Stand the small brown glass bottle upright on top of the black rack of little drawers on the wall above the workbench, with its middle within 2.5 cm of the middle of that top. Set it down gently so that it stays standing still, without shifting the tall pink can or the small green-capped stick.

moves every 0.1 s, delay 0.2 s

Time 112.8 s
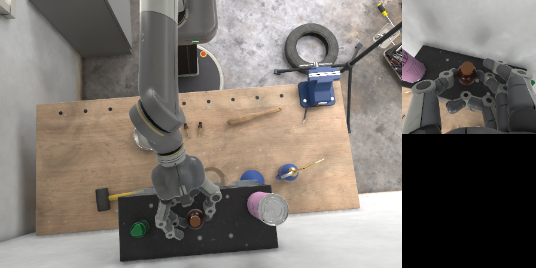C581 R494681233522564427404500471035t500465676i530539678m500523679r470475619e476653381

R501510496
R501508499
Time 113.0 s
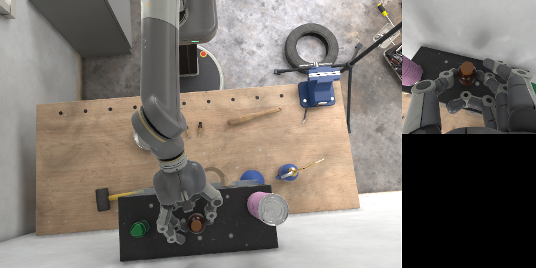C581 R495683229522564427404500471035t500465676i530539678m500523679r470475619e477654378

R500506500
R500505500
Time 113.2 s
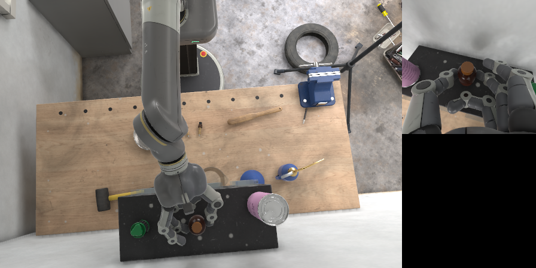C581 R495685229522564427404500471035t500465676i530539678m500523679r470475619e477654377

R500503500
R500502500
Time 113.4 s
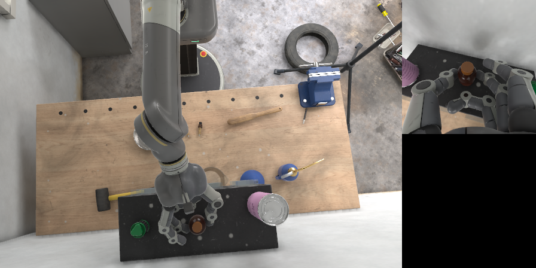C581 R496686229522564426404500471035t500465676i530539678m500523679r470475619e477654377

R500503500
hold
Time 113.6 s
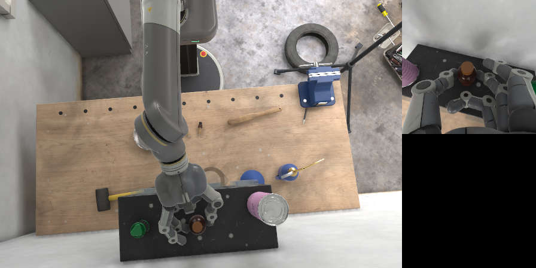C581 R496687229522564426404500471035t500465676i530539678m500523679r470475619e477654378

R500503500501500500500
hold
hold
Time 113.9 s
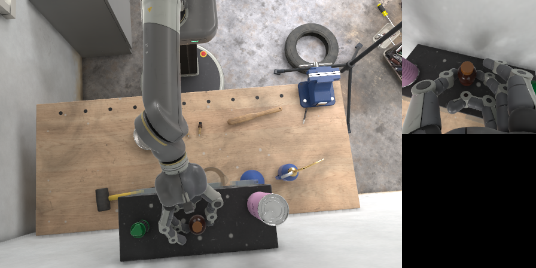C581 R496687229522564426404500471035t500465676i530539678m500523678r470475619e477654378

Rt500486499m500508500
Rt500484499m500507499
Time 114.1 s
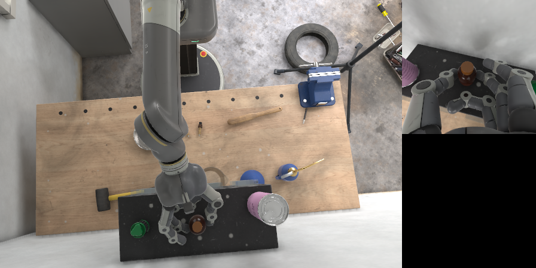C581 R496687229522564426404500471035t500465676i530539678m500523678r470475619e477654377

Rt500483499
Rt500493500m500509500
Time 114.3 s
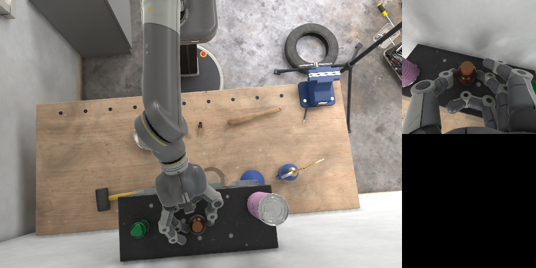C581 R496687229522564427404500471041t500461676i530539678m500525678r470475619e477654377

Rt500502500m500510500
Rt500506500m500510500
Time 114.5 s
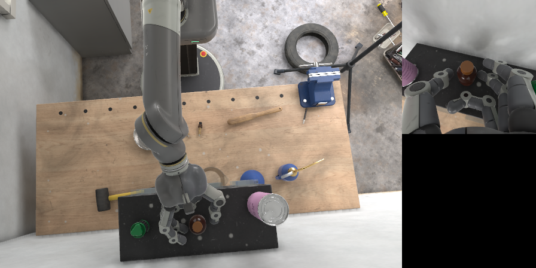C581 R496688229522564427404500471056t500451675i530539678m500530678r470475619e477654377

Rt500506500
Rm500503500
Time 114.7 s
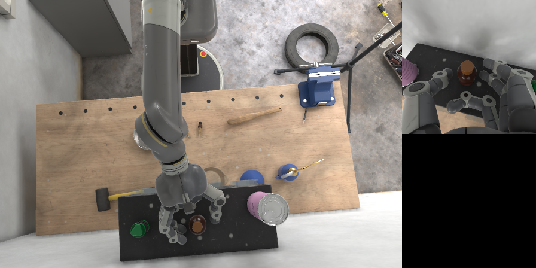C581 R496687229522564427404500471061t500452676i530539678m500536678r470475619e477654377

Rt500503500
hold
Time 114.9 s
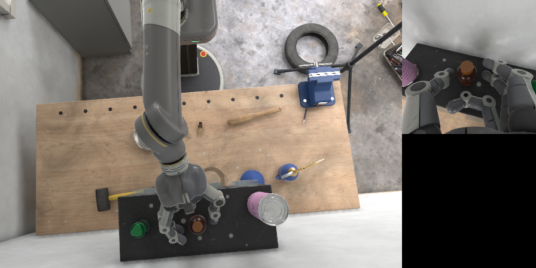C581 R496687229522564427404500471062t500455676i530539678m500540678r470475619e477654377

hold
R498496506
R496492513
R494488521
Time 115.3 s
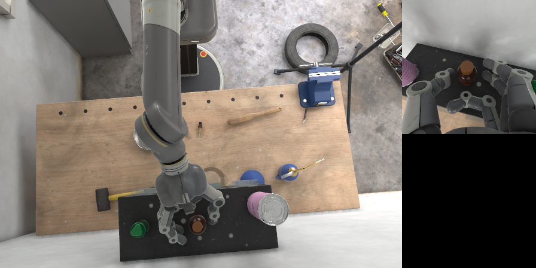C581 R496687229522564427404500471060t500457676i530539678m500540678r470475619e477654377

R492485527
R490483534
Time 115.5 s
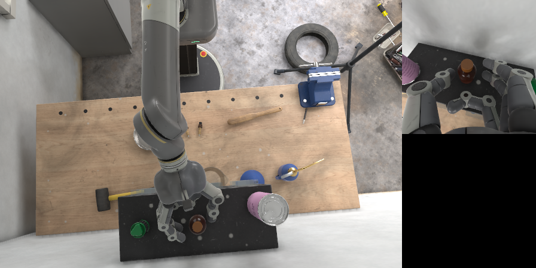C581 R495686231522564427404500471060t500457676i530539678m500540678r470475619e477653380

R488481540
R487481544
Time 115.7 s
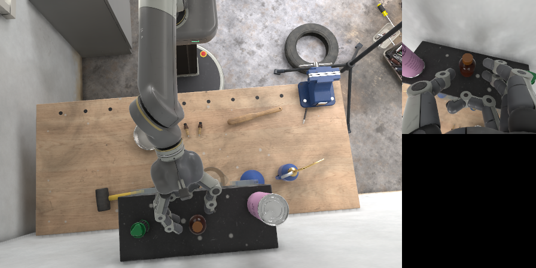C581 R493683237522564426404500471060t500457676i530539678m500540678r470475619e475651386

R488483542
R490487532
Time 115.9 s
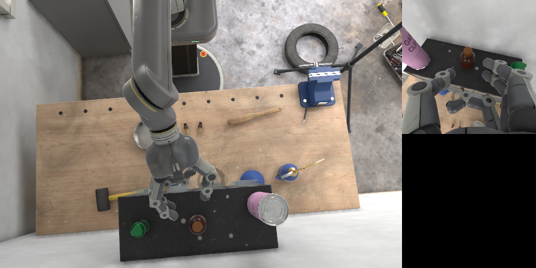C581 R491678246522564426404500471060t500457676i530539678m500540678r470475619e473649395

R494492520
R497497509
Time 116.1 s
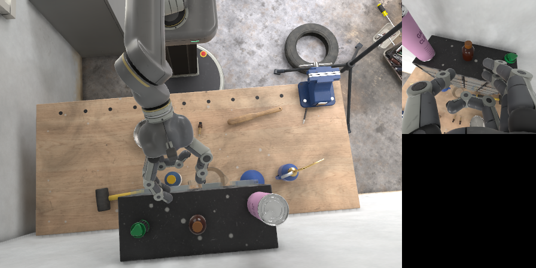C581 R488674255522564426404500471060t500457676i530539678m500540678r470475619e470647404

hold
hold
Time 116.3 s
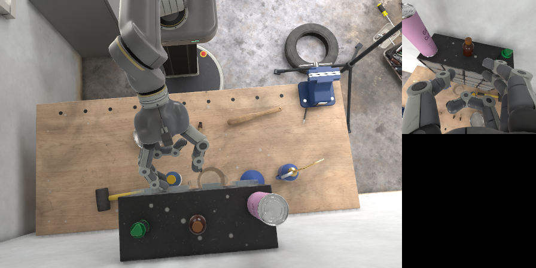C581 R486673260522564426404500471060t500457676i530539678m500540678r470475619e469647408

hold
hold
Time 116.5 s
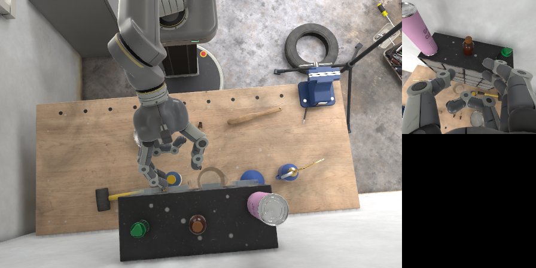C581 R486672261522564426404500471060t500457676i530539678m500540678r470475619e468647409

hold
hold
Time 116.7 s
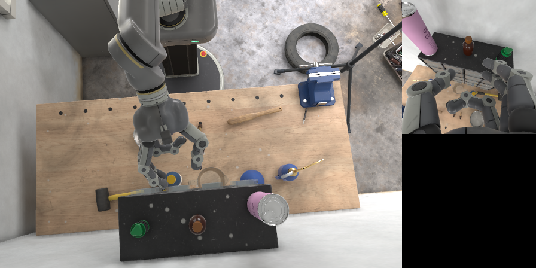C581 R486672261522564427404500471060t500457676i530539678m500540678r470475619e469647409

hold
hold
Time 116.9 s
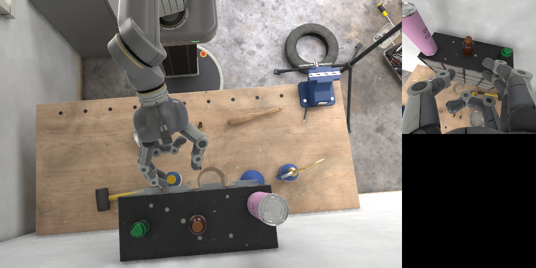C581 R486672261522564427404500471060t500457676i530539678m500540678r470475619e469647409

hold
hold
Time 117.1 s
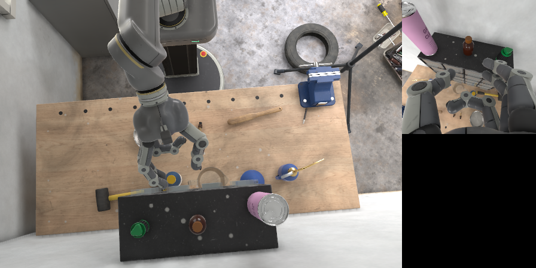C581 R486672261522564427404500471060t500457676i530539678m500540678r470475619e469647409

hold
hold
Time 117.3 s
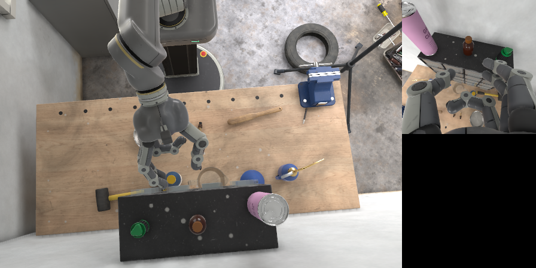C581 R486672261522564427404500471060t500457676i530539678m500540678r470475619e469647409

done
